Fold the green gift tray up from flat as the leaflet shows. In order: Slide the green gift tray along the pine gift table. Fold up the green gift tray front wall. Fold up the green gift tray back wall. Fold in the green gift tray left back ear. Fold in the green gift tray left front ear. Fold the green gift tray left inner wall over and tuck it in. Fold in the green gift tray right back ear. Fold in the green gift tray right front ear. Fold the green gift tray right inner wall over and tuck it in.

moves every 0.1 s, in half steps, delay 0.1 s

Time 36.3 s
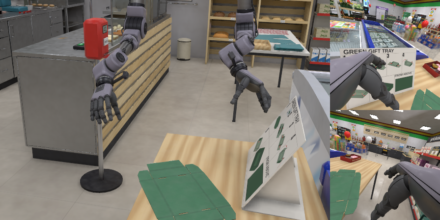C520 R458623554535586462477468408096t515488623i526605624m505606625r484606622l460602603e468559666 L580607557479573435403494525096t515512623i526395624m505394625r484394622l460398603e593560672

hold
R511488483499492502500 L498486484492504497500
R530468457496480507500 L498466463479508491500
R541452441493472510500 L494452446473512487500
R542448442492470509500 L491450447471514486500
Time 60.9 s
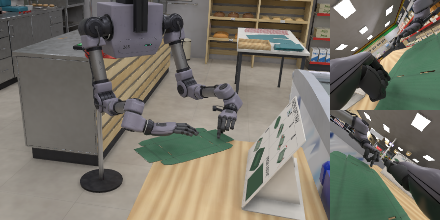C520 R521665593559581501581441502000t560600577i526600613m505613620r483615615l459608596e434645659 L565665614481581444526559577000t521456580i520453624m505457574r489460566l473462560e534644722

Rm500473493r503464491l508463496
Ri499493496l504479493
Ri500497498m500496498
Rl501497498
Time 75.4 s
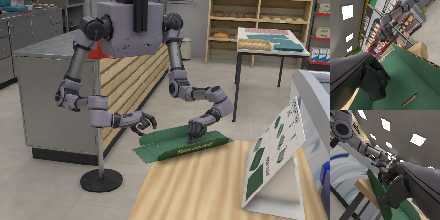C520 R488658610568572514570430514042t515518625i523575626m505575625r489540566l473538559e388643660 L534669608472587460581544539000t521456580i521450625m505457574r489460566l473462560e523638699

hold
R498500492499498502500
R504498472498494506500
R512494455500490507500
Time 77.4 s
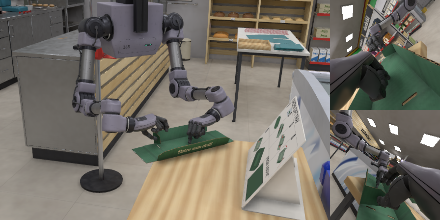C520 R498656597562575523570433526041t515519624i523575626m505575625r489540566l473538559e408642644 L534669608472587460580544539000t521456580i521450625m505457574r489460566l473462560e523638699

R502474435
R531476415500502500500 Li500497500
R547482409
R552492412
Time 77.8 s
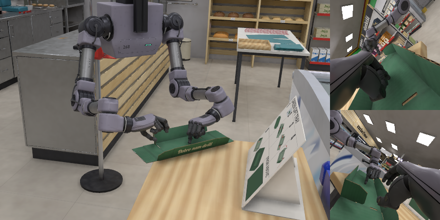C520 R503651580563574522570433524041t515519624i523575626m505575625r489540566l473538559e417636631 L534669608472587460581544539000t521456580i521450625m505457574r489460566l473462560e523638699

R555498412500498500500
R552512424500496500500
R540538452498496499500
R526556481498498499500
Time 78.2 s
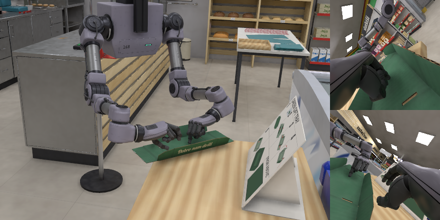C520 R514653564564573524569432526041t515519624i523575626m505575625r489540566l473538559e435620616 L534669608472587460581544539000t521456580i521450625m505457574r489460566l473462560e523638699

R510542499500500500500
R502516501
hold
hold
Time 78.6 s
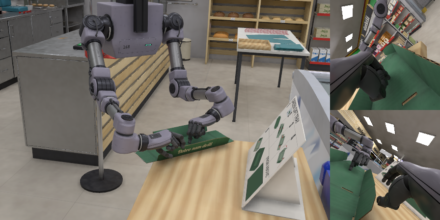C520 R515658564564573524568432526041t515519624i523575626m505575625r489540566l473538559e439615613 L534669608472587460581544539000t521456580i521450625m505457574r489460566l473462560e523638699

hold
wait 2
R496502502
hold
hold
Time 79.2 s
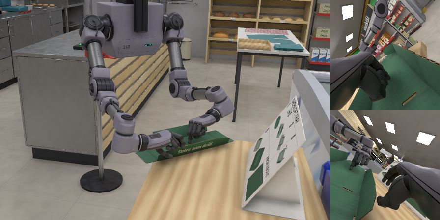C520 R515659564564573524569432526041t515519624i523575626m505575625r489540566l473538559e439616613 L534669608472587460581544539000t521456580i521450625m505457574r489460566l473462560e523638699

R495500504
R478498516501502498500
R459494533502504497500 Li500498500
R462494544502506497500 Li500498500
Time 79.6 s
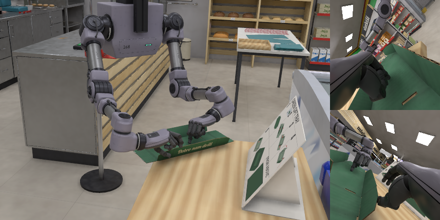C520 R511658567565573523568431525041t515519624i523575626m505575625r489540566l473538559e432624619 L534669608472587460580544539000t521456580i521450625m505457574r489460566l473462560e523638699

R477492547501508498500t500500501 Li500498500
R494496551501510498500
R504500553501512498500
R516504549501514498500
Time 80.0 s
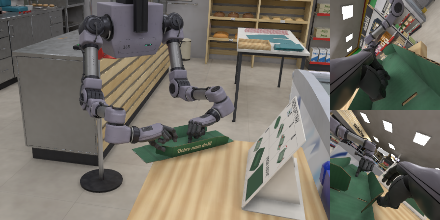C520 R509656577567572518570431520042t514519625i523575626m505575625r489540566l473538559e423635631 L534669608472587460580544539000t521456580i521450625m505457574r489460566l473462560e523638699

R528504542501516498500t501500500
R535506530500516500500 Li500497500
R539508520500516500500
R534508510500512500500
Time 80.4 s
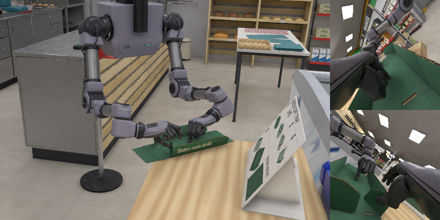C520 R516658583569572510571431511042t515518625i523575626m505575625r489540566l473538559e425641642 L534669608472587460581544539000t521456580i521450625m505457574r489460566l473462560e523638699

R525506502
R495502497500500500500
R467496496500494500500
R454496490500488500500 Li500498500
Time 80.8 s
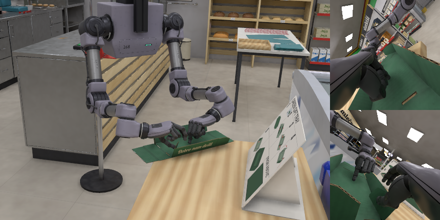C520 R516658583569572510571431511042t515518625i523575626m505575625r489540566l473538559e425641642 L534669608472587460581544539000t521456580i521450626m505457574r489460566l473462560e523638699

R455496481500484500500 Li500498500
R455494466500484500500
R448494462500488500500 Li500498500
R428502482503498499500
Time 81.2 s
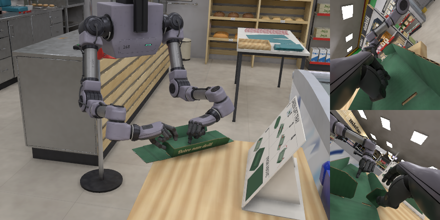C520 R506656576567572517570431518042t515518625i523575626m505575625r489540566l473538559e420636632 L534669608472587460580544539000t521456580i521450625m505457574r489460566l473462560e523638699

R409512508502504501500
R398520525500502500500
R400518526501498498500
R399520530502488497500
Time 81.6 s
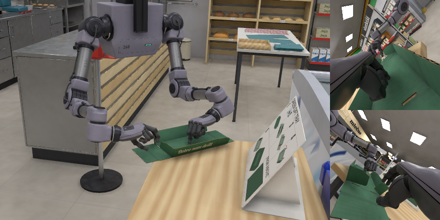C520 R485659579568572516570431517042t515518625i523575626m505575625r489540566l473538559e399636635 L534669608472587460580544539000t521456580i521450625m505457574r489460566l473462560e523638699

R410520532502482497500
R443512523501486498500
hold
hold
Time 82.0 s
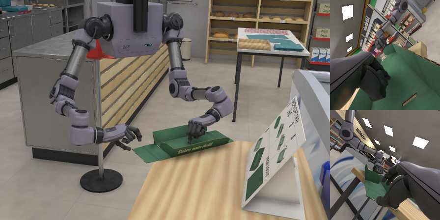C520 R473662583567571522567429523042t515518625i523575626m505575625r489540566l473538559e389633635 L534669608472587460580544539000t521456580i521450625m505457574r489460566l473462560e523638699

Li500497500
R499502502
hold
R498516503500502500500t500504500i500496500m500496500
R496544502500506500500t500506500i499494500m500495500
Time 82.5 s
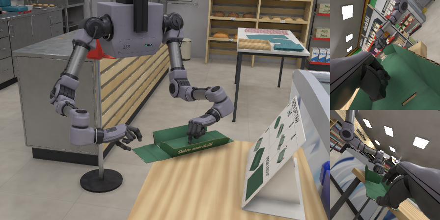C520 R473662583567571523567429523042t515518625i523575626m505575625r489540566l473538559e390633635 L534669608472587460581544539000t521456580i521450625m505457574r489460566l473462560e523638699

R501554506500508500500i499494500m500495500
R510538511t500505500i499494500m500495500
R518520516t500505500i499494500m500495500
R526508519t499505500i499494500m500495500
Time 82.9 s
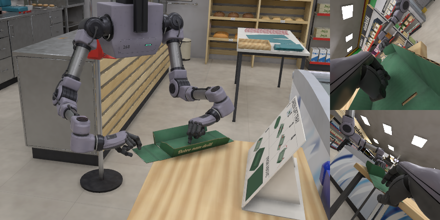C520 R475671585568571520568429520027t516525625i522567626m505568626r489540566l473538559e393636638 L534669608472587460581544539000t521456580i521450625m505457574r489460566l473462560e523638699

R524496518500500504500t499505500i499493500m500495500
R512484510496500514500t500505500i499493500m500495500
R504474505495500523500t500506500i499493500m500494500 Li500498500
R506466506493500529500t500500499i499493499m500494499 Li500498500
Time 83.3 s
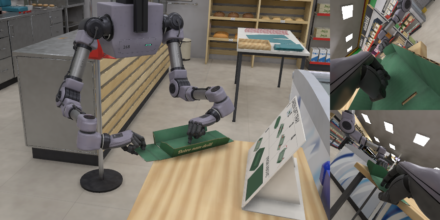C520 R479669587563575519572434522014t515531625i521559626m505561626r489540566l473538559e394637640 L534669608472587460581544539000t521456580i521450625m505457574r489460566l473462560e523638699

R510462507492500531500i500497499m500494499
R516464505489500531500m500495500
R518468505489500531500m500496500
R520470506491500532500i500501500m500496500
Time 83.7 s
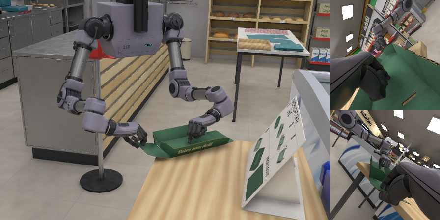C520 R481662588544589513585454525010t515530624i521555625m505554625r489540566l473538559e399639641 L534669608472587460580544539000t521456580i521450625m505457574r489460566l473462560e523638699

R521474504493500529500t501506499i500497499m500499499r500500499
R521476504493500526500t501513497i500494498m500497498r500500497l500500498
R519480507494498520500t502517495i499492497m500495496
R516482508496498514500t501513496r500500497l500500497
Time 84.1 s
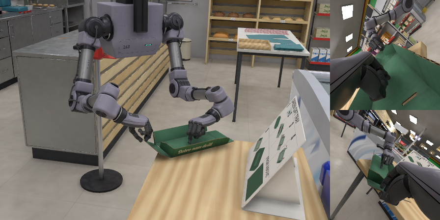C520 R485657589525597508593474527002t515535623i521551624m505553625r489540564l473538558e413641641 L534669608472587460581544539000t521456580i521450625m505457574r489460566l473462560e523638699

R512486508497500508500t501512496i500496499m500491496r500500497
R510490507l500500498
R508494505i500496499r500500497l500500498
R507496504t501513496i500496498m500491495l500500498
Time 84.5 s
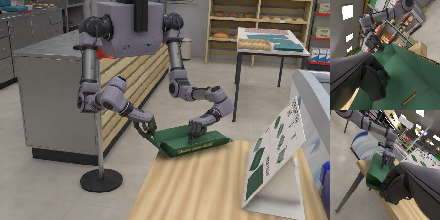C520 R487654590520598506594479528000t515536623i521548623m505552624r489540561l473538555e419642642 L534669608472587460580544539000t521456580i521450625m505457574r489460566l473462560e523638699

R507498507m500491496r500501497l500501498
R509502508
R512508508
R515514510i500497499r500501498l500501498
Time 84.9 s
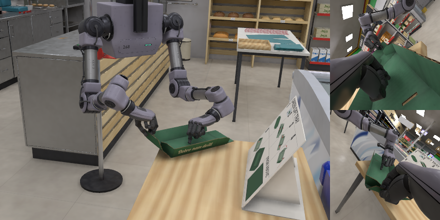C520 R489653591520598506594479528000t515535623i520547623m505550624r488541557l473538553e421642643 L534669607472587460581544539000t521456580i521451625m505457574r489460566l473462560e523638699

R514520511
R514524511 Li500496501
R511520509
R506512506500500500500
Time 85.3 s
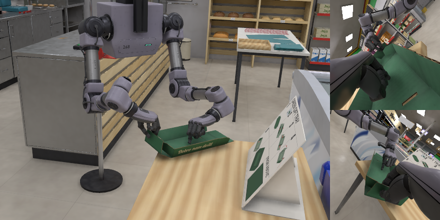C520 R491657592520598506594479528000t514536623i521549623m505551625r488542556l472539551e424643646 L534669607472587460581544539000t521456580i521450625m505457574r489460566l473462560e523638699

hold
hold
hold
R499502502t502508498i500497499m500495497l500501500
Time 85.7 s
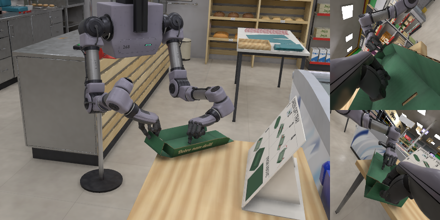C520 R492657592519598506594480528000t514536623i521549624m505551625r488542556l472539551e425643646 L534669607472587460581544539000t521456580i521450625m505457574r489460566l473462560e523638699

R496500500t500501500i500499500m500499500l500501500
R489492495502500494500t500499500i500501500m500501500l500499500
R479484489504498491500l500499500
R457476477504496486500t500499500i500501500
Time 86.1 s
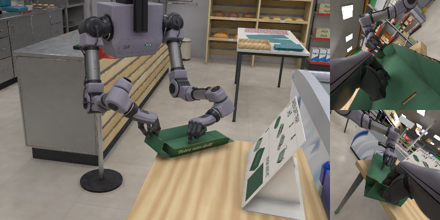C520 R490655592522597506593477528002t514534624i521549624m505553626r488542556l472539551e420642644 L534669608472587460581544539000t521456580i521449626m505457574r489460566l473462560e523638699

R442472465506492480500i500502500m500501500
R440478457509488475500t500496500i500504500m500504500 Li500498500
R449488450510486473500t500492500i501512501m500511500r500499504l500499503 Li500498500
R454508449512488474500t501489501i501516502m500515500r500498506l500499505
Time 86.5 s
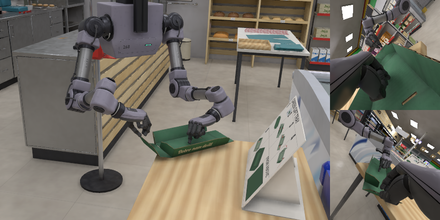C520 R480650583535593513587462533008t514532624i521553624m505555625r488542556l472539551e400634631 L534669608472587460580544539000t521456580i521450625m505457574r489460566l473462560e523638699

R462524456511490476500t501488501i502516501m500515500r500498508
R476520475506494483500t501489501i501513501m500512500l500499505
R490508493i501508500r500500504
Rt500498500
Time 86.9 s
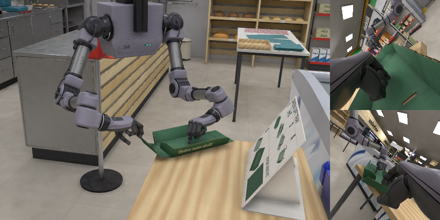C520 R474653576548585521578448535040t515517625i523572625m505573625r489540564l473537558e398630626 L534669608472587460581544539000t521456580i521450625m505457574r489460566l473462560e523638699

Rt500501500
R497508501t500502500
R491534499501500498500
R488558497502500497500l500500501
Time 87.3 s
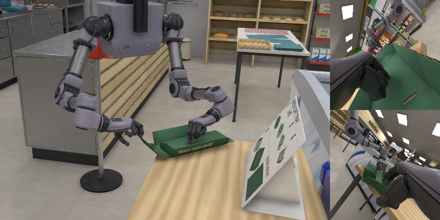C520 R474654576548585521578448535042t515518625i523575625m505575625r489540566l473537559e398630627 L534669608472587460581544539000t521456580i521450625m505457574r489460566l473462560e523638699

R503552507503498499500
R525528516500496500500
R538504522501494498500
R540488523504494493500
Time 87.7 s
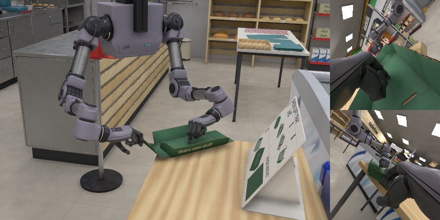C520 R476663577549584523576446536042t515518625i523575625m505575625r489540566l473537560e404632628 L534669608472587460581544539000t521456580i521450625m505457574r489460566l473462560e523638699

R540478523507494485500 Li500498500
R540474523510494480500
R537476524510496480500
R539482525509498482500
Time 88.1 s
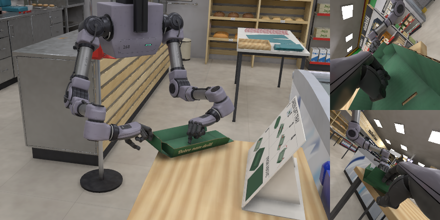C520 R485658582556577530568436536042t515518625i523575625m505575625r489540566l473537560e408633629 L534669608472587460581544539000t521456580i521450625m505457574r489460566l473462560e523638699

R540492526507498485500
R540496526508496488500
R539500525505496492500i500502501
R534504522503498495500
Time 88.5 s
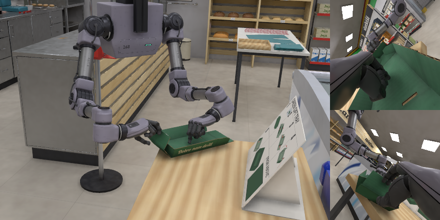C520 R495655588563569536560427533041t515518625i523574625m505575625r489540566l473537560e414635631 L534669608472587460581544539000t521456580i521450625m505457574r489460566l473462560e523638699

R524506515i500502500
R515506510
R509506508
R507506507499500502500i500499500
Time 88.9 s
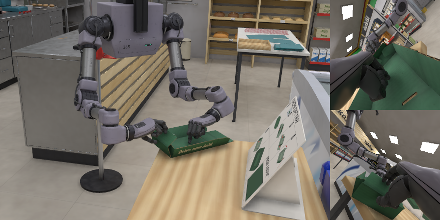C520 R499656590564567537559426533043t515518625i523576625m505575625r489540566l473537560e418636632 L534669608472587460581544539000t521456580i521450625m505457574r489460566l473462560e523638699

R507506507i500499500
R507506507499500502500
R507506507498500503500m500499500
R506506506497500505500
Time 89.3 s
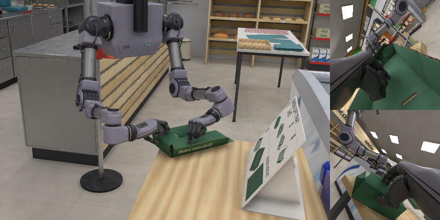C520 R501657592563568536559427534043t515518625i523575625m505576625r489540566l473537560e419637633 L534669608472587460581544539000t521456580i521450625m505457574r489460566l473462560e523638699

R504508505493500515500
R501512506488500523500m500498500
R500516504485500526500
R496520502488500523500m500495499
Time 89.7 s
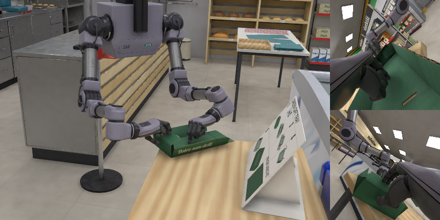C520 R502659592555578531567437538044t515518625i523576625m505579626r489540566l473537560e422638635 L534669608472587460581544539000t521456580i521450625m505457574r489460566l473462560e523638699

R494520501491500518500m500493499
R493518500494500513500m500491499 Li500498500
R491510499i500496500m500490498
R488500500m500489498
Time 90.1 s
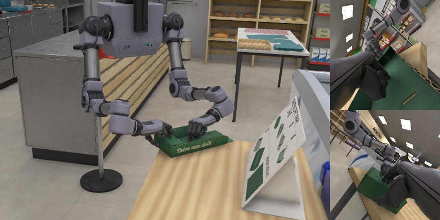C520 R502662592547584526573446542044t515518625i523577625m505577626r489540566l473537560e424638636 L534669608472587460581544539000t521456580i521449626m505457574r489460566l473462560e523638699

R491492499m500492498
R489494498501500498500
Ri500501500
R496500500m500497499 Li500499500
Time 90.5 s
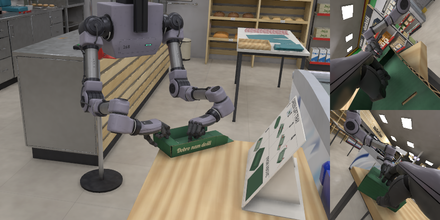C520 R500660591547584527573446542040t515518625i523574626m505572625r489540566l473537560e422638635 L534669608472587460581544539000t521456580i521450625m505457574r489460566l473462560e523638699

Rm500498499
hold
Rm500499500
R500502504m500501500
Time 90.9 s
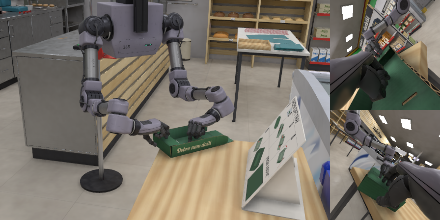C520 R500660591547584527573446542040t515518625i523575626m505572624r489540566l473537560e422638635 L534669608472587460580544539000t521456580i521450625m505457574r489460566l473462560e523638699

R503500507
R506500509m500501501
R509500508501500503500m500501501
R507504507500500504500m500502501
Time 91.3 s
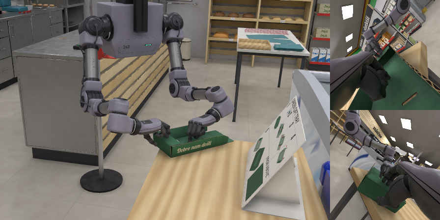C520 R501660592547584527573446542041t515518625i523575626m505573625r489540566l473537560e424638636 L534669608472587460580544539000t521456580i521450625m505457574r489460566l473462560e523638699

R506512506498500503500 Li500498500
R501518506497500505500
R500520504
R498520503498500503500
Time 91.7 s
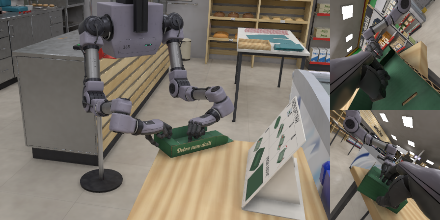C520 R502662592544586525575449542042t515518625i523575626m505575625r489540566l473537560e425639637 L534669608472587460580544539000t521456580i521450625m505457574r489460566l473462560e523638699

Li500498500
Li500498500
hold
hold
R504504505496500509500t500504500
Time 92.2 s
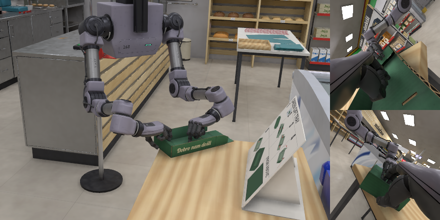C520 R502664592544586525575450543042t515518625i523576626m505575625r489540566l473537560e426639638 L534669608472587460580544539000t521456580i521450625m505457574r489460566l473462560e523638699

R509504508493500515500t500506500
R511504509492500516500t500506500
R507506507491500518500t500505500 Li500498500
R502506504489498517500t500505500
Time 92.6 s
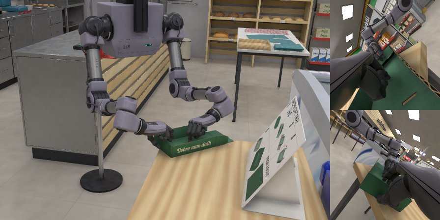C520 R504665593535591520580460545037t515524625i523576626m505576625r489540566l473537560e432639640 L534669608472587460580544539000t521456580i521450625m505457574r489460566l473462560e523638699

R501506503490500515500t500507498i500495499m500496499l500500499
R499508502493500515500r500500499
R497508501493500515500t500505498i500495499m500495499r500500498l500501498
R496504500493500510500t500505499
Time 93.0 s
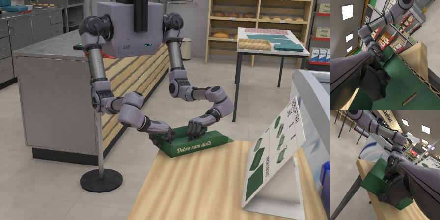C520 R503666593524596514583472548029t515528624i523572625m505573624r489540565l473537559e436639642 L534669608472587460581544539000t521456580i521450625m505457574r489460566l473462560e523638699

R494504501497500505500t500503500i500497500
R493504500r500500499l500500499 Li500498500
R491504499501500503500t500502500i500497500m500498500 Li500498500
R489502498t500502500m500497500 Li500498500
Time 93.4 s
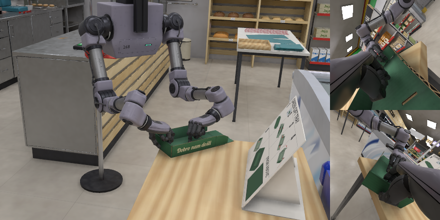C520 R502666593521597512584476548025t515531623i523571625m505571624r489540563l473538557e437639642 L534669608472587460580544539000t521456580i521450625m505457574r489460566l473462560e523638699

R491502496t500504499
R491500496t500505499i500496499m500496499r500500499 Li500499500
R491496499t500505499i500495499m500496499l500500499 Li500499500
R493494500t500505499m500495499
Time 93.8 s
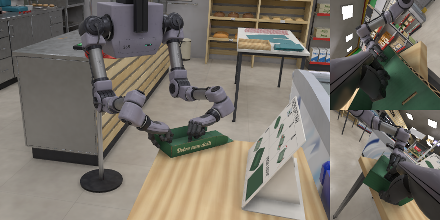C520 R501666592520597512584476548018t515536623i522569625m505570625r489540563l473538557e436639641 L534669608472587460580544539000t521456580i521450626m505457574r489460566l473462560e523638699

R496496500t501505499i500495500m500495499 Li500499500
Rt501505498i500494499m500495498r500500499
Rt501506498i499493499m500494498l500500499
Rt500507498m500493498
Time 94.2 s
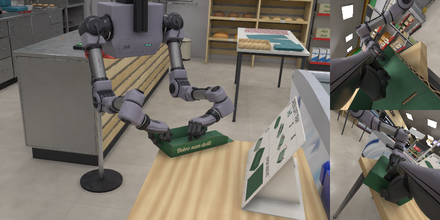C520 R501666592520597512584476548012t516540622i522567625m505567624r489540562l473538556e436639641 L534669608472587460580544539000t521456580i521450625m505457574r489460566l473462560e523638699

R497500501t500508497i499493498r500501499 L497500501500500500500
Rt501509497i499492498m500493498
Rt501511496i499492498m500492498l500501499 L499502502
Rt502512496i499492498 Li500497500
